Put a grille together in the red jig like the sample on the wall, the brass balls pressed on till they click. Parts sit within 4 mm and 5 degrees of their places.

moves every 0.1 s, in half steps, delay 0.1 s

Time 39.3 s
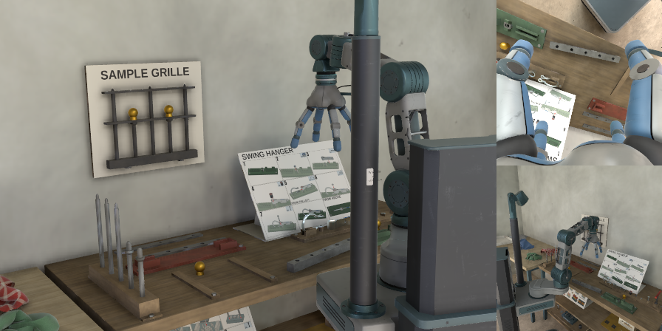C511 R555563677500600500402500479160t500407658i593500658m500593658r407500658e594519620

hold
R500494500
R500480500e500482500
R500464500e500464500
R500454500e500454500
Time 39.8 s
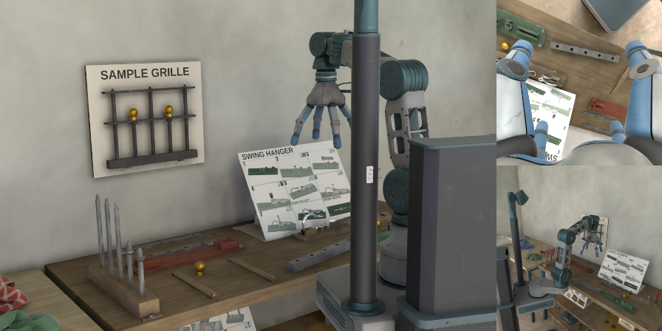C511 R555560677500600500402500479160t500407658i593500658m500593658r407500658e594518620

R500454500e500456500
R500462500e502456499
R500478500e502470499
hold
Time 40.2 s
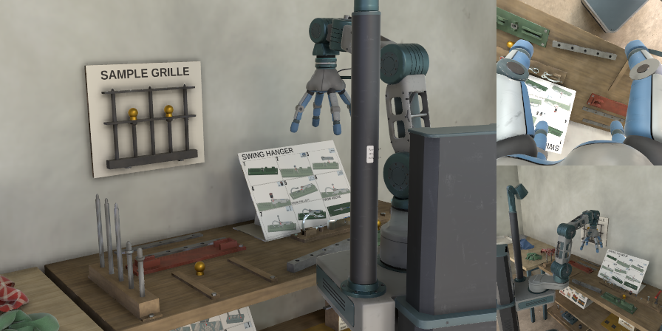C511 R555551677500600500402500479160t500407658i593500658m500593658r407500658e594509620

hold
hold
hold
hold
B496500504
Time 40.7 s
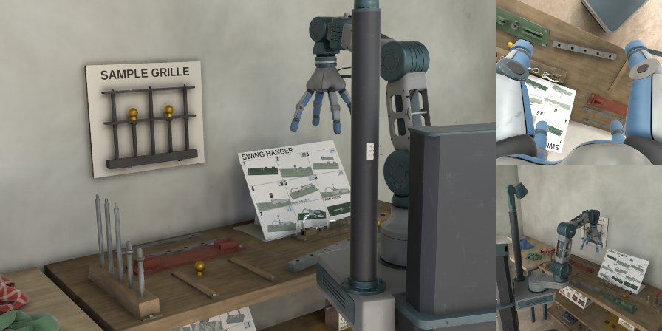C511 R555551677500600500402500479160t500407658i593500658m500593658r407500658e594507620

B486500513
B472499527
B459499540
R498498494 B450498548
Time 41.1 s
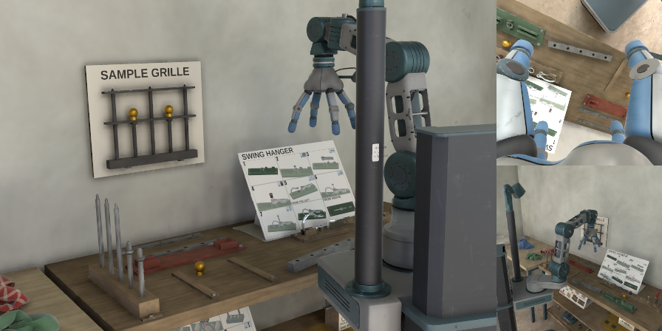C511 R552551670500600500403500475160t500407658i593500658m500593658r407500658e593507614

B443497554
B440497558
B440497556
B443497552
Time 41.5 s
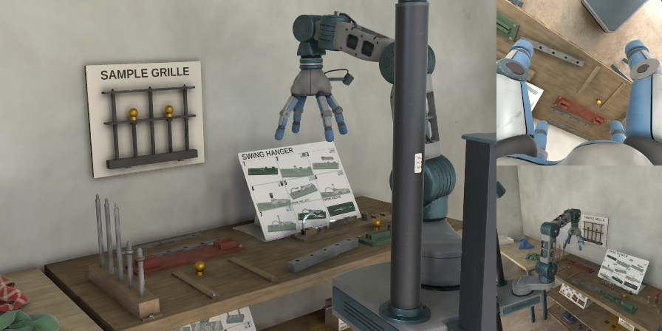C511 R540551638500600500408500460160t500407658i593500658m500593658r407500658e590507590

B451498546
B461498535
B474499523
B488500510
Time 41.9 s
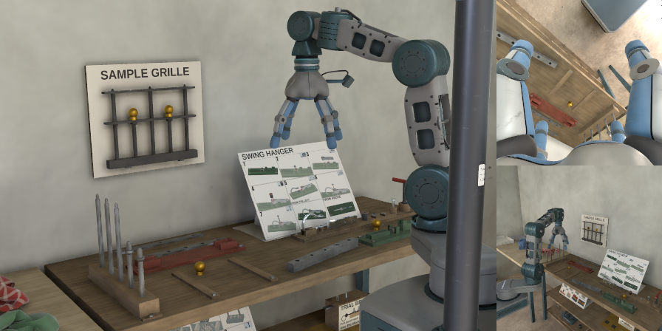C511 R535551609500600500415500447160t500407658i593500658m500593658r407500658e591507569

R501502504 B503500507
R499502506 B518500519
B533501537
B545502553
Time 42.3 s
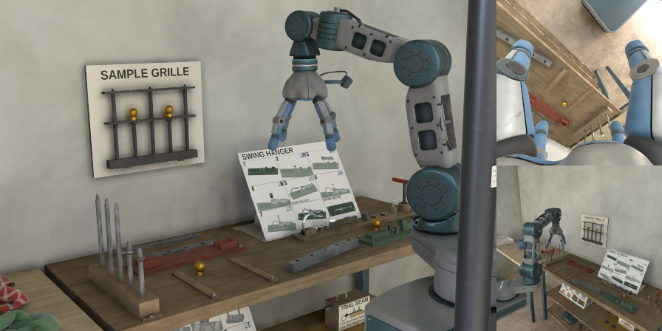C511 R532551606500600500417500444160t500407658i593500658m500593658r407500658e589507568

R496502501 B554503561
R497500500 B558503564
B558503563
B554503558
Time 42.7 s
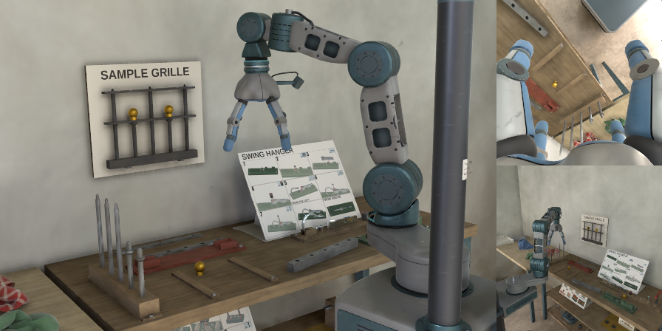C511 R502551609500600500428500431160t500407658i593500658m500593658r407500658e565507581

B545502550
B533501536
B519501520
R506498501 B510500504
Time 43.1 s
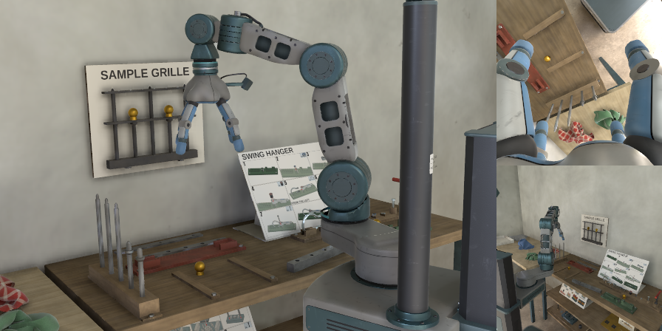C511 R475551606500600500439500420160t500407658i593500658m500593658r407500658e542507588

B513500489
B526500478
B540499469
R496504505 B550498462
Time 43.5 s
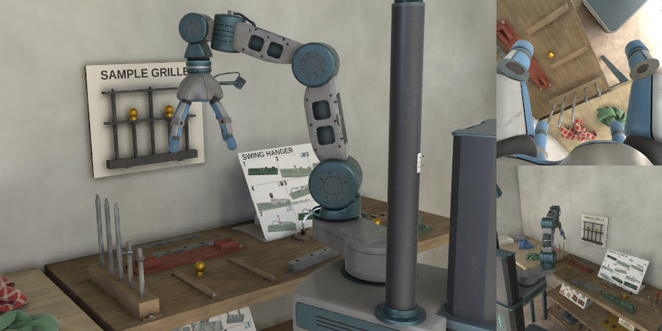C511 R471551612500600500438500422160t500407658i593500658m500593658r407500658e537507594

B556498458
B557498459
B553498461
B546499466
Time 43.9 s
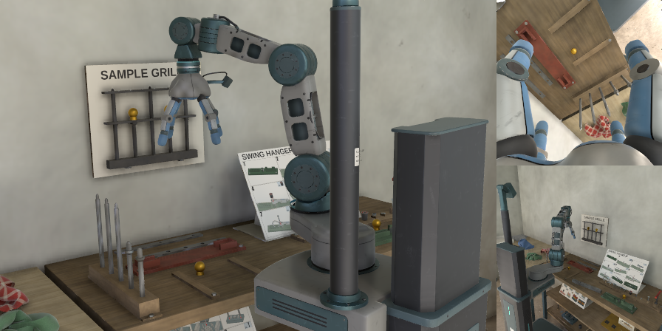C511 R463551641500600500429500430160t500407658i593500658m500593658r407500658e526507614

B535499476
R500498497 B521500485
hold
hold
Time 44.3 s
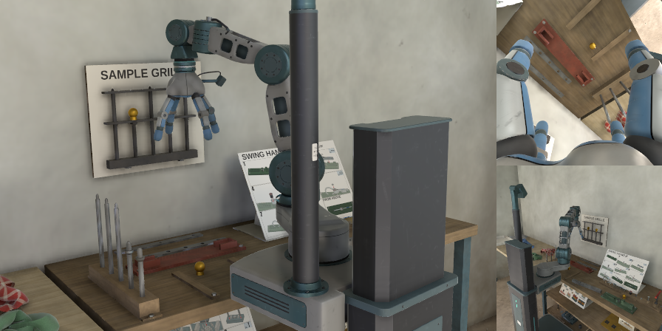C511 R459551660500600500423500436160t500407658i593500658m500593658r407500658e520507628

hold
hold
R498500501
hold
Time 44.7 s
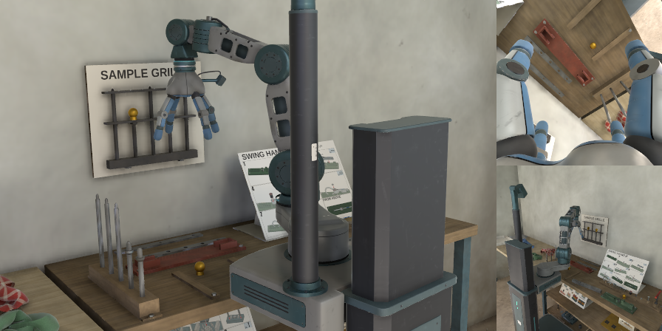C511 R459551660500600500423500436160t500407658i593500658m500593658r407500658e520507628

hold
hold
hold
R506504505500502500500
R517512513500508500500
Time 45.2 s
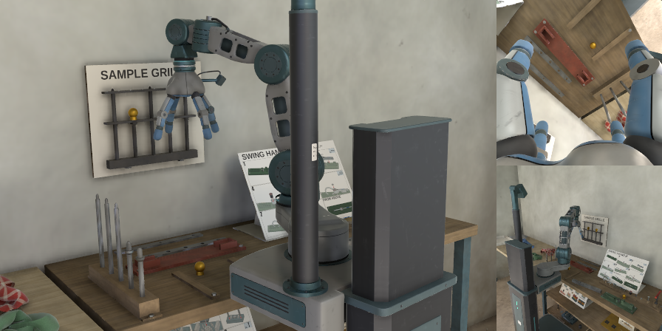C511 R459551660500600500423500436160t500407658i593500658m500593658r407500658e520507628

R532524524500514500500e521496492
R547534530500520500500e531496485
R559544534500524500500e539496482
R572554534500528500500e544496476
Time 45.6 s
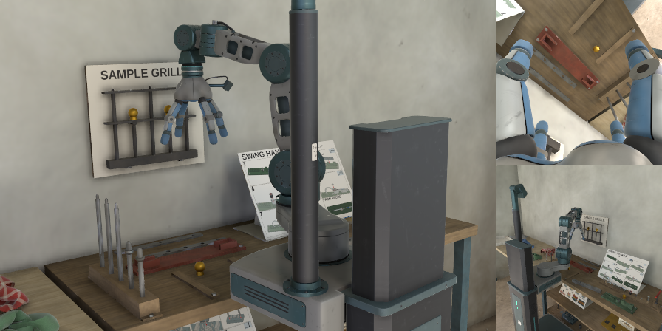C511 R465556664500600500418500443160t500407658i593500658m500593658r407500658e524507626

R585562532500532500500e547498469
R594570524500534500500e545502460
R599576515500536500500e542504455
R598578503500536500500e535506450
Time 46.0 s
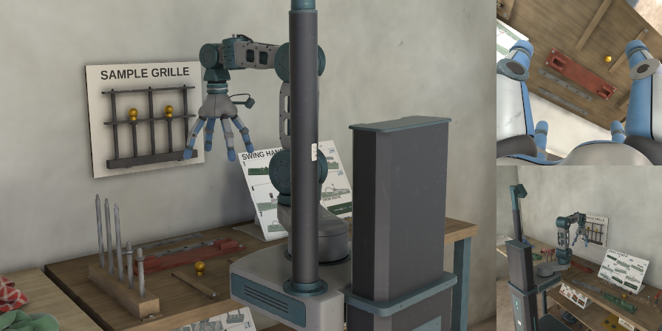C511 R482569671500600500407500463160t500407658i593500658m500593658r407500658e534506620

R591576493502534499500e528508450
R583572485502530499500e522512452
R572564480500526497500e516512457
R559554479500522497500e509510464
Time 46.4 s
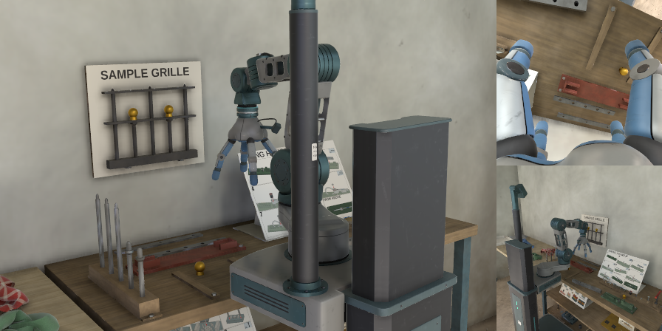C511 R502585670499600500401499487160t500407658i593500658m500593658r407500658e540508610

R542540482500518497500e504508472
R525526487500512500500e502506482
R513512493
hold
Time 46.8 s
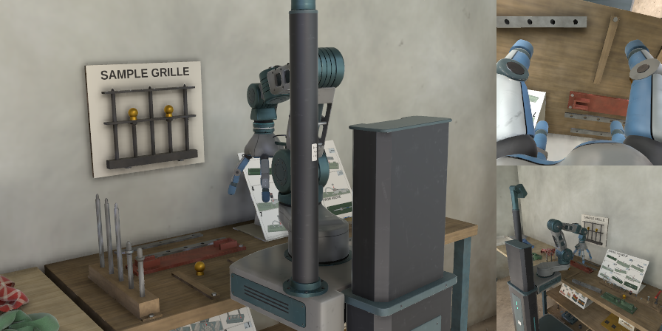C511 R511595666500600500400500500160t500407658i593500658m500593658r407500658e541510603

hold
hold
hold
R518514502t500507500i493500500m500493500r507500500
R535530504t500512500i488500500m500488500r512500500
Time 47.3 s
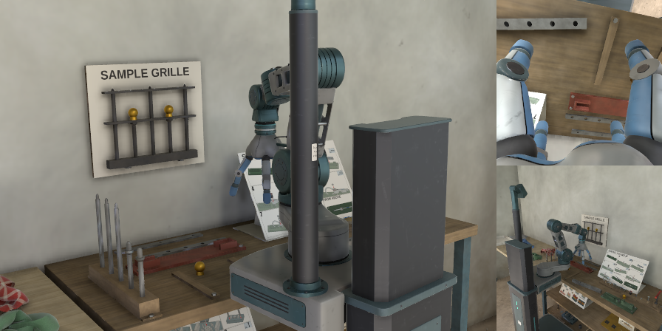C511 R512595666500600500400500501160t500407658i593500658m500593658r407500658e541510603

R544536506t500511500i489500500m500489500r511500500
R541532505t500511499i489500499m500489499r511500499
R540530503t500511500i489500500m500489500r511500500
R541532505t500511500i489500500m500489500r511500500e542492524
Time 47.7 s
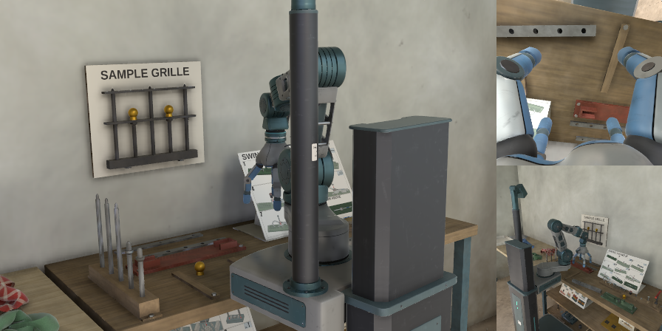C511 R520602667499600500400499500141t500420658i581500658m500581658r419500658e543509604

R554544506t500512500i488500500m500488500r512500500e577486545
R572558507t500511500i489500500m500489500r511500500e577484553
R579564507t500512500i489500500m500489500r511500500e555488549
R579564507t500512500i489500500m500489500r511500500e538494546
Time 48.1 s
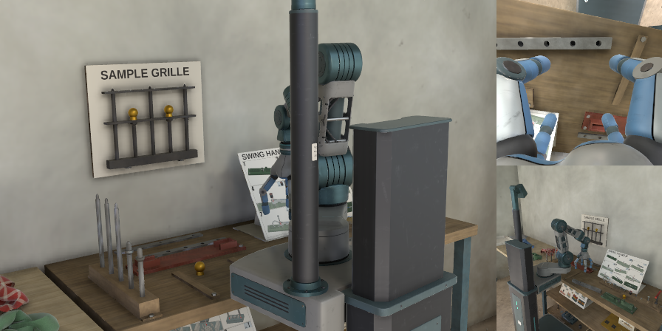C511 R531611668500600500400500501113t500435658i567500658m500567658r433500658e554507612

R580562509t500512500i489500500m500489500r511500500e534500547
R580562509t500512500i488500500m500488500r512500500e532506548
R569556507t500512500i488500500m500488500r512500500e529510543
R554546506502500499500t500511500i488500500m500488500r512500500e526514536
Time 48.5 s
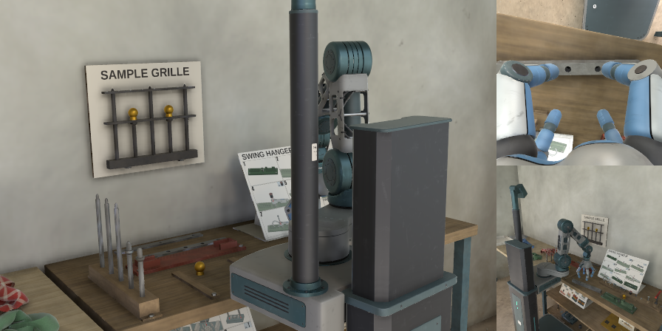C511 R548625670500600499400500501085t500450658i554500658m500554658r446500658e562507623

R532538504t500506500i488500500m500488500r512500500e517514527
R516532501t500504500i494500500m500494500r506500500e508514521
R504520502i498500499m500498499r502500499
Ri498500500m500498500r502500500
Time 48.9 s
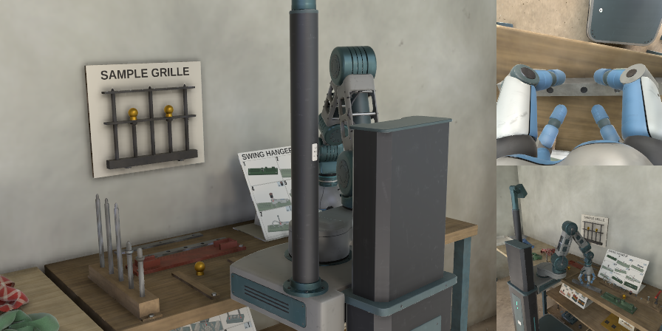C511 R556634670500600500400500500062t500460658i541500658m500541658r459500658e565510630

hold
Ri498500500m500498500r502500500
R501498502
R512486513500502500500
R526474528e522500486
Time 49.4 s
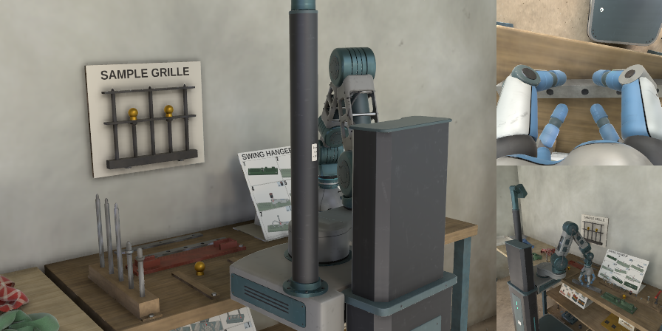C511 R556635671500600500400500501059t500461658i539500658m500539658r461500658e565510630

R535478539500504500500
R538492542
R525510534500502500500
R512522516
